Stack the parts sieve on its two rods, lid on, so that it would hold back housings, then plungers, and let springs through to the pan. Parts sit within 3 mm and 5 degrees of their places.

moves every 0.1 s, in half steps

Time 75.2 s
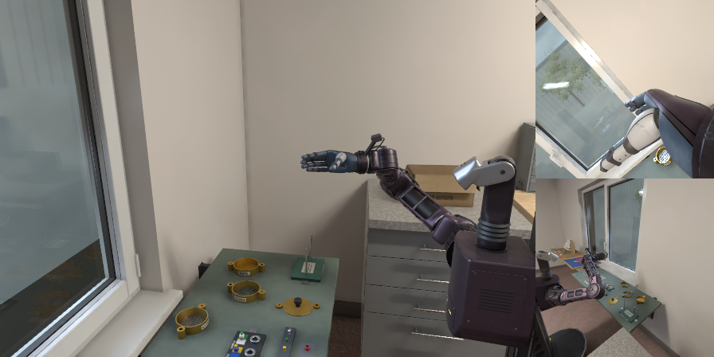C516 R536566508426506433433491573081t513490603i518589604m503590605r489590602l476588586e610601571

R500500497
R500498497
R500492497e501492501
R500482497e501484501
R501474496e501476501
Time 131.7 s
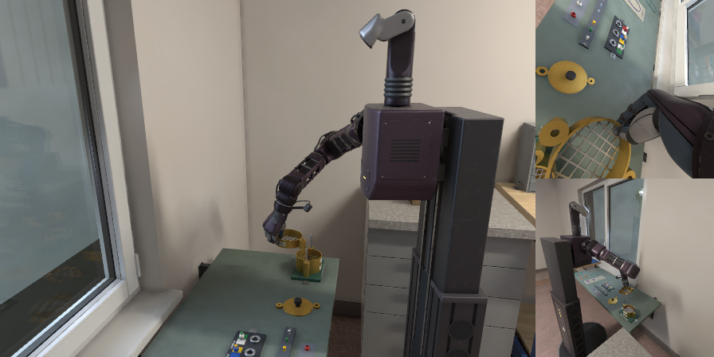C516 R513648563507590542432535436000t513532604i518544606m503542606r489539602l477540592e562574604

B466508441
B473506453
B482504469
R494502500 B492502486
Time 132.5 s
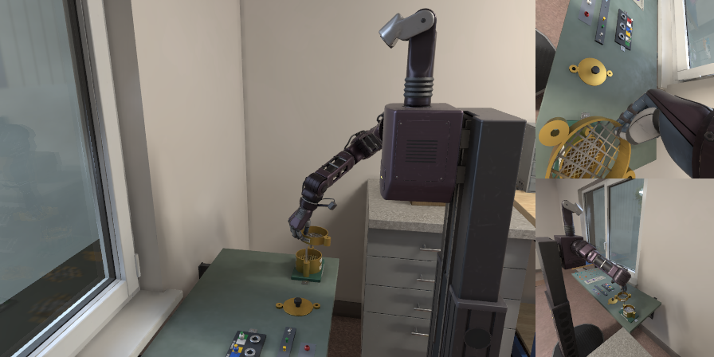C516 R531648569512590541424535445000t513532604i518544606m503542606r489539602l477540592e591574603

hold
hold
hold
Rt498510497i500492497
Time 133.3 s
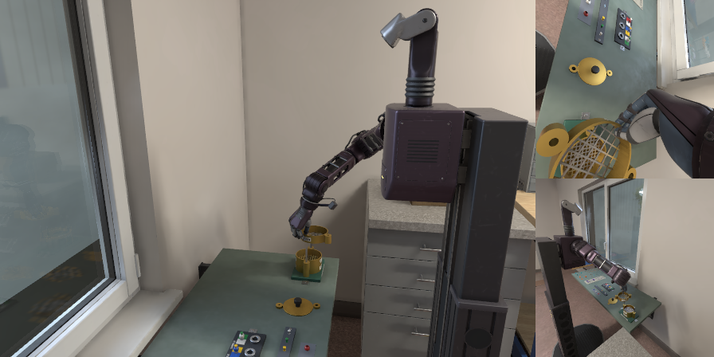C516 R531648570512590541424535445000t512531605i519543606m503542606r490539602l477540592e591574603

R493500515501516499500
R491500520500522497500
R491498525499528499500
R488498531500534500500
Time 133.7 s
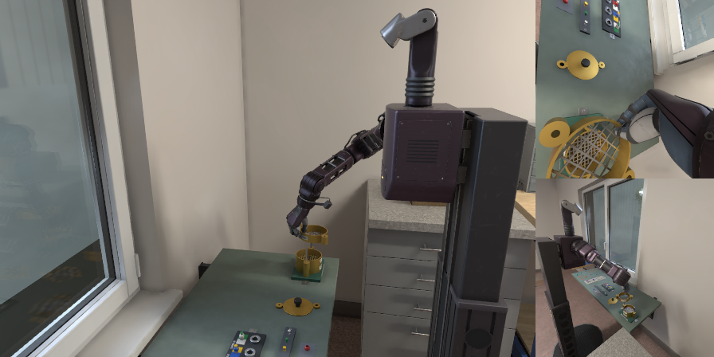C516 R530648574519591538417535458000t512532605i517544605m503542606r489539602l477540592e591574603

R488498534500536500500
R490500535500536497500
R492498535500536497500
R492498532499536499500
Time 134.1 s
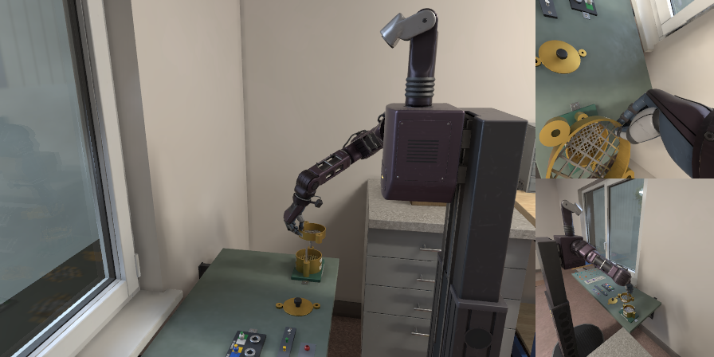C516 R528648583530590530408536484000t512532605i517545605m503542606r489539602l477540592e590574603

R494500534499536499500
R495500535499536499500
R495500535500536500500
R497502534500536500500
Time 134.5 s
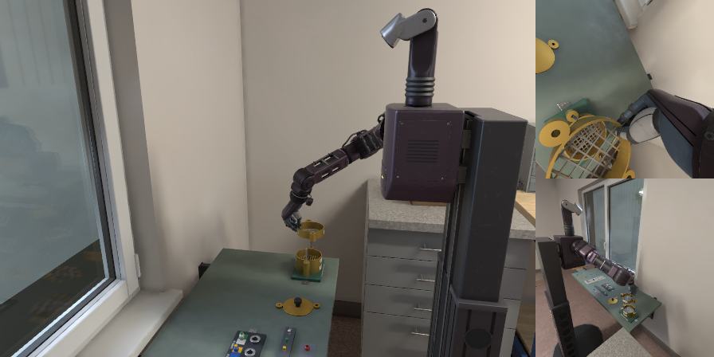C516 R527649590537591520407536508000t512532605i517545605m503542606r489539602l477540592e590574603

R500504531499534499500
R500504528499530499500
R500510523500522500500
R500516517500514500500
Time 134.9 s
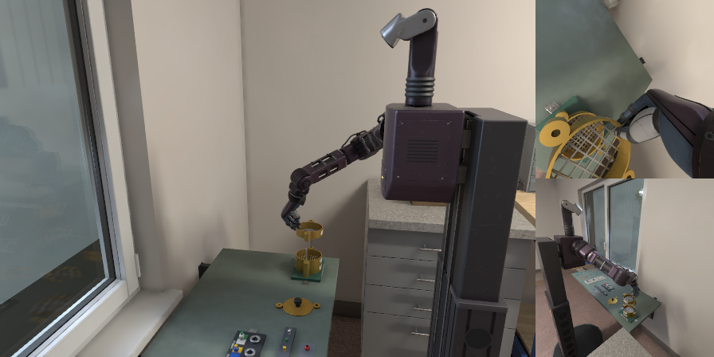C516 R527651596541591511411537526000t512532605i517545605m503542606r489539602l477540592e589575603

R500518508
R501514501
R500510497
R500504497
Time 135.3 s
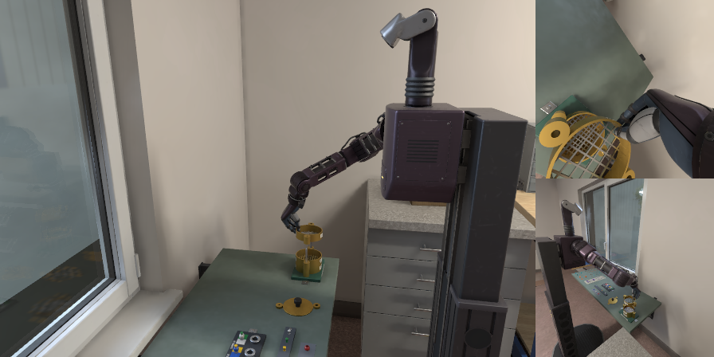C516 R527654597541591510411537527000t512532605i517545605m503542606r489539602l477540592e589577602

R500500497500500500500
hold
hold
hold
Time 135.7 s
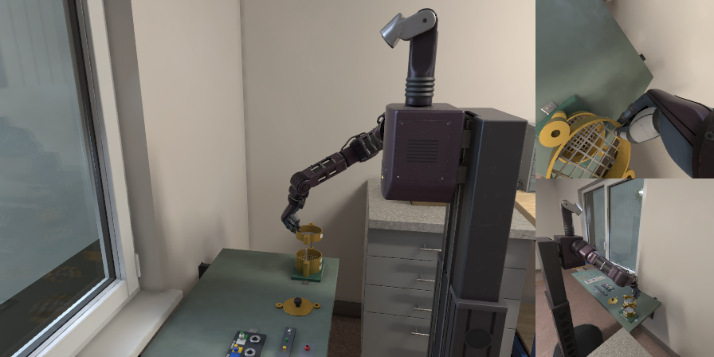C516 R527654597541591510411537527000t512532605i517545605m503542606r489539602l477540592e589577602

hold
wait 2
R499502499501500499500
R499508499503500497500
R499514499503500497500
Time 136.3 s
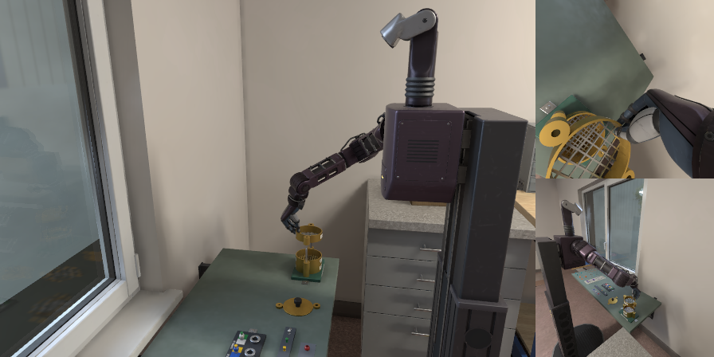C516 R527655597542590511411538528000t512532605i517545605m503542606r489539602l477540592e588578601

R500516500503500497500
R500516500
R499516499
R500512497
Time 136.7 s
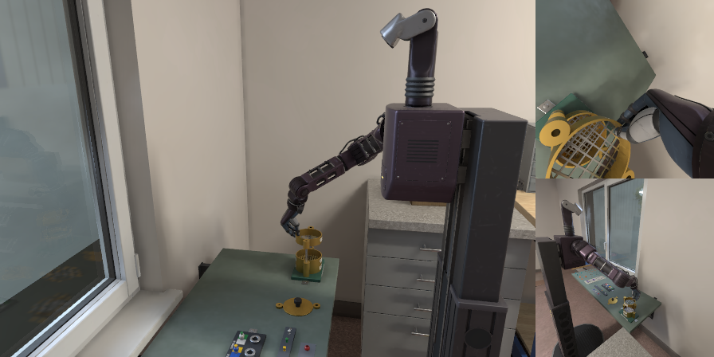C516 R526658597543590512412538528000t512532605i517545605m503542606r489539602l477540592e587580600

R500508497
R501504499
hold
hold
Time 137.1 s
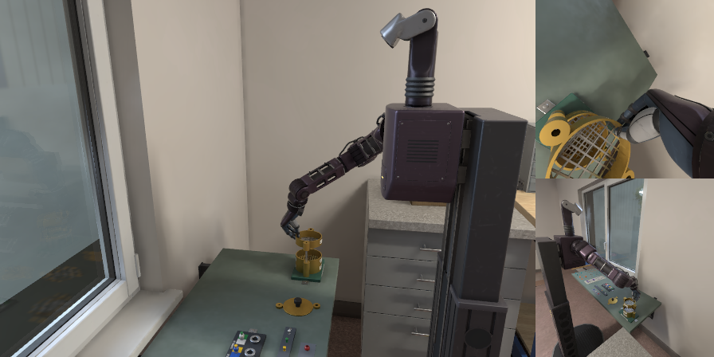C516 R526660597543590512412538528000t512532605i517545605m503542606r489539602l477540592e587580600

hold
Rt499508497i500495498m500498499
Rt499506498i501496499
Rt499504498
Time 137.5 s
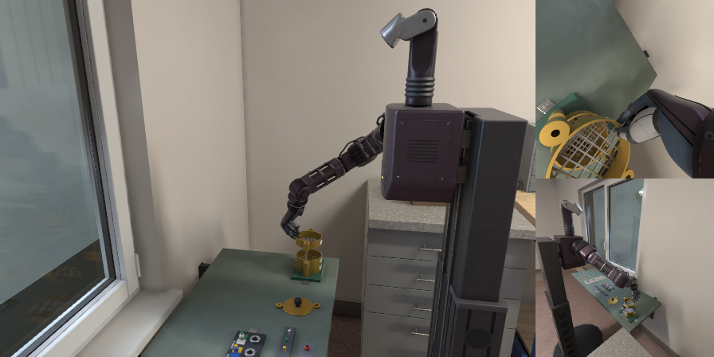C516 R526660597543590512412538528000t512531605i518545606m503542606r489539602l477540592e587580600

Rt499504499i500497499m500498499
R500506497t500504499m500499499
R500514497t500504499
R500520497i500498499
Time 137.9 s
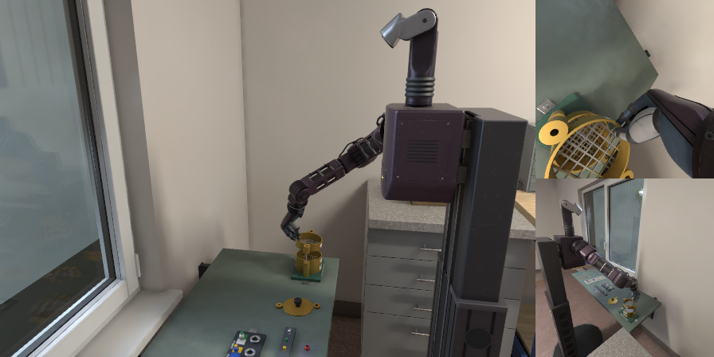C516 R526661597543590512412538528001t513530605i518545606m503542605r489539602l477540592e587581599

R499526499t499504499
R499528499
R500528497t499503499
R501528499
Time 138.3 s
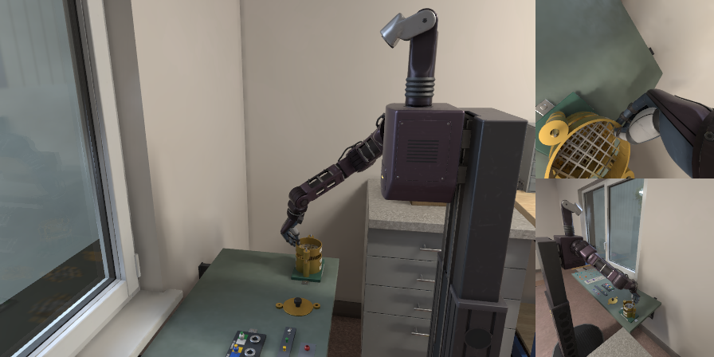C516 R526668597543590512412538528001t513530605i518545605m503542605r489539602l477540592e585585597

R500526497
R501520499
R501514499
R500506497
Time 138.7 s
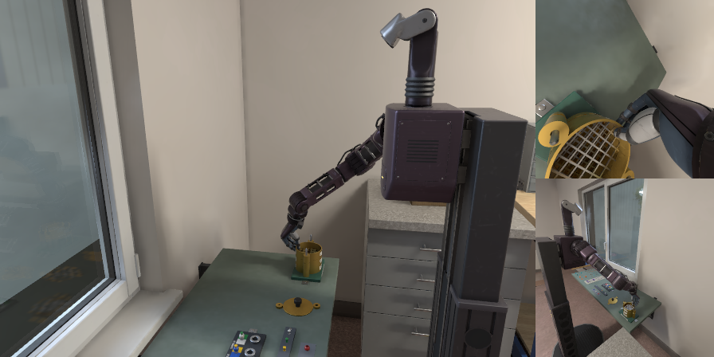C516 R526672597543590512412538528001t513530605i518545605m503542605r489539602l477540592e584587595

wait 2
Rt500502500i500499500
Rt500499500i500500501m500499500
Rt500498500i500502500m500502500r500502500l500502500
Rt500496500i500505500m500505500r500505500l500504500
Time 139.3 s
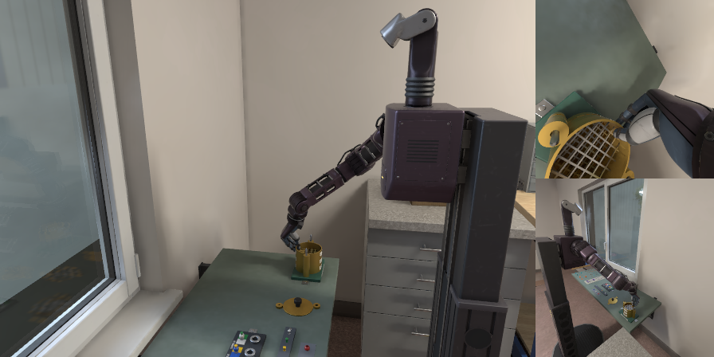C516 R526672597543590512412538528002t513529605i518546606m503543605r490539602l477540592e584587595

Rt500493500i500509499m500511500r500511500l500512500
Rt500496499i500507499r500513500l499512500
hold
Rt500501500i500501500r500506500l500506500
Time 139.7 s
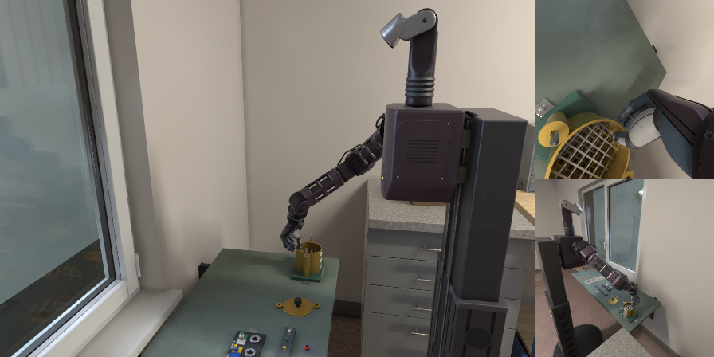C516 R526672597543590512412538528016t513524604i518554605m503553605r490553602l477553592e584587595

hold
Rr500501500
hold
hold
R501486499t500489500i500511500m500511500r500510500l500511500e500488508
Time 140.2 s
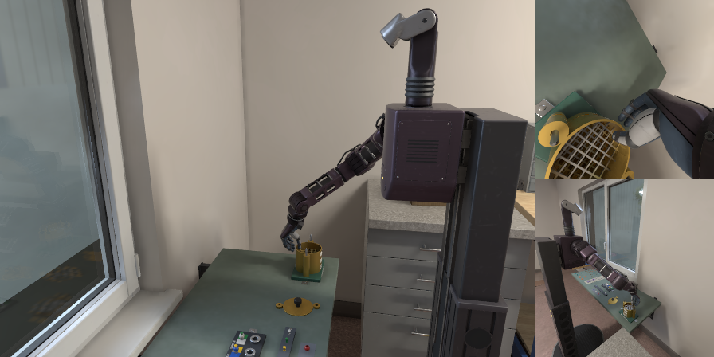C516 R526672597543590512412538528016t513525605i518554605m503554605r489555602l477556592e584587595

R500470497501500501500t500487500i500512500m500513500e505478514
R499446490503498503500r500510500l500510500
R500432480504494504500
R501440452506488509500
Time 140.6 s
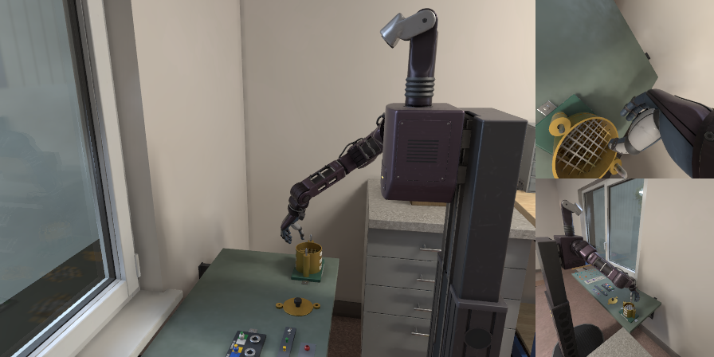C516 R526661594540590515410535526041t513513605i518565605m503566605r489566602l477568592e587582599

R500460425510482513500
R498484404513476516500
R499504395512474519500
R500518391511474520500
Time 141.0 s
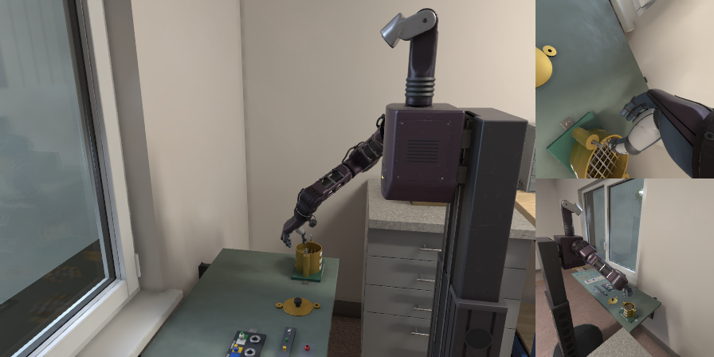C516 R526658575524593529403521512041t513512605i518566605m503566605r489566602l477568592e588585598

R499526392510474521500
R500532394510474521500e493554459
R501534398510474521500
R500536400508474523500
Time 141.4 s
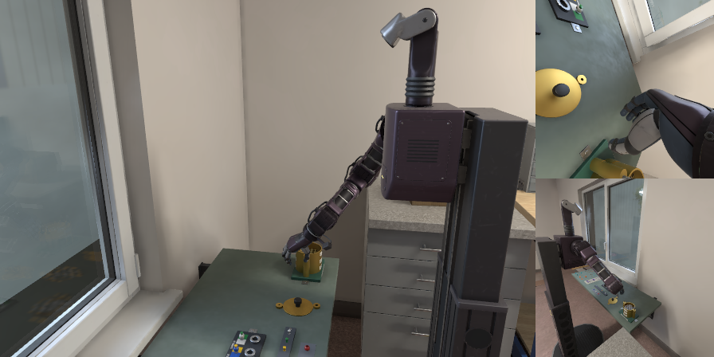C516 R525665553503593538400506495041t513512605i518566605m503566605r489566602l477568592e587596589

R501542401507474524500
R500548408505476523500
R501554418504480518500e497546445
R499550445501488510500
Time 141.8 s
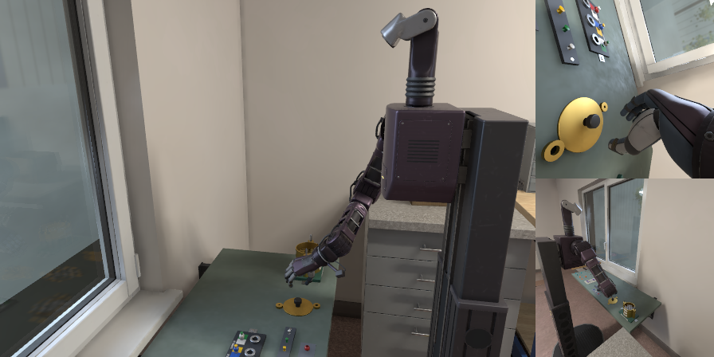C516 R525676535483590540403491479041t513512605i518566605m503566605r489566602l477568592e588608576

R498542472
R500532489
R499520496
R499512499
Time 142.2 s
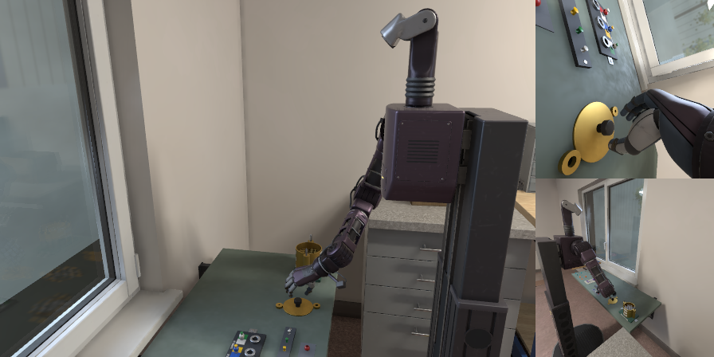C516 R525681533483590539403491478041t513512605i518566605m503566605r489566602l477568592e587611572

R499506499
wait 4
R500500500
hold
hold
hold
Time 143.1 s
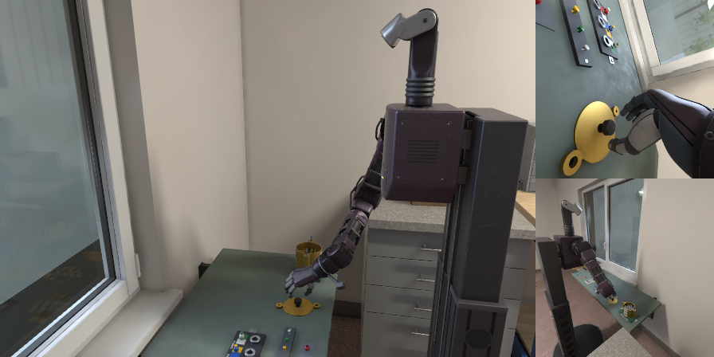C516 R525682533483590539403491478041t513512605i518566605m503566605r489566602l477568592e587611571

R499512501
R497522503
R497532500
R499534499
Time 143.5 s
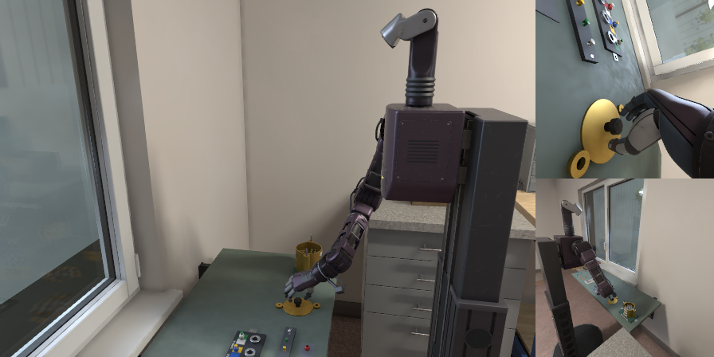C516 R524687534483590539403491478041t513512605i518566605m503566605r489566602l477568592e587612569

R499528499
R500518500
hold
R499502499
Rt501507500i500495500m500495500r500495500l500497500
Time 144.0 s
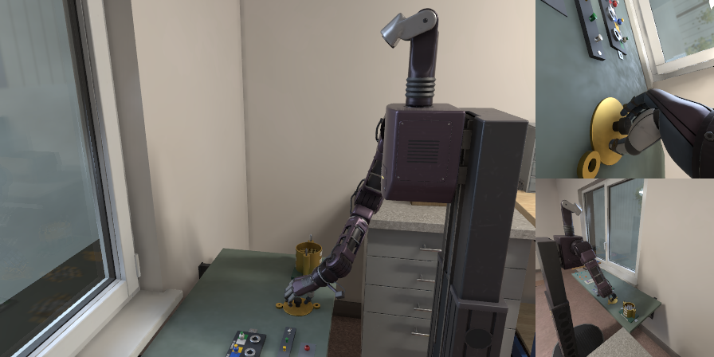C516 R524690534483590539403491478041t512512605i518566605m503566605r489566602l477568592e587614567

hold
Ri500495500m500495500r500495500
Rt501506500i500495500m500495500r500494500l500497500
Rt501505500i500495500m500495500r500494500
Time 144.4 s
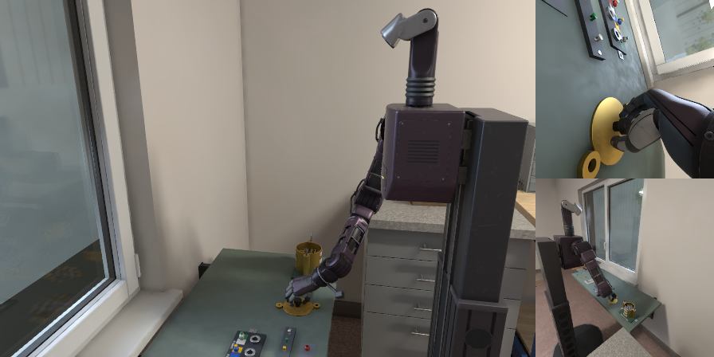C516 R524690534483590539403491478029t511518605i518559605m503560605r489560602l477564592e587614567

Rt501505500i500495500m500495500r500494500l500497500
Rt501506500i500495500m500495500r500494500l500497500
Ri500495500m500495500r500494500l500497500
Rt501506500i500495500m500494500r500494500l500496500
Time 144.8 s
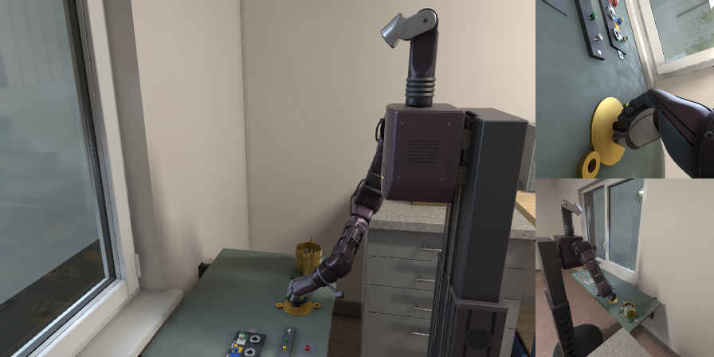C516 R524691534483590539403491478018t512523605i518554606m503554606r489552603l477561592e587614567

Rt501503499i500499499m500499499l500490500
Rt502508498i499497499m500499499
Rt502509497
Ri499496499m501497499r500499500l500497499
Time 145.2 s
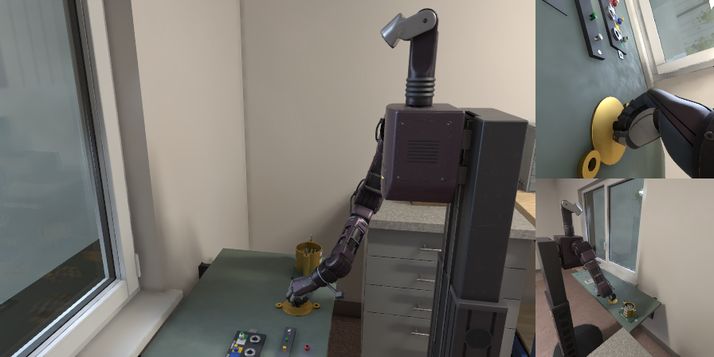C516 R524691534483590539403491478016t512526604i518554606m503554606r489548603l477551592e587614567

Rt501505499
Rt500504499i500495499
hold
Rm500497499
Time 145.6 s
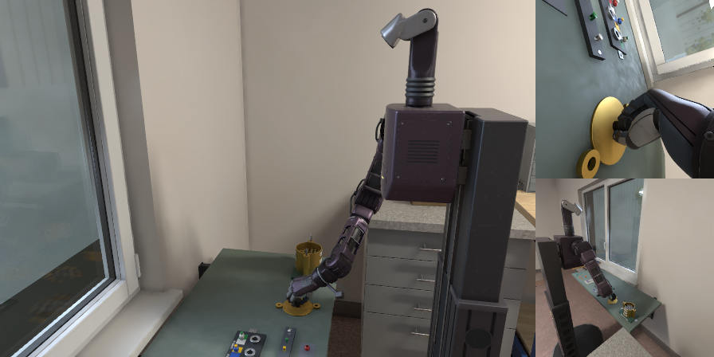C516 R524691534483590539403491478016t512525604i518553605m504554606r489547603l477549591e587614567

R501498499
R501490499
R500476500
R499454499503496500500
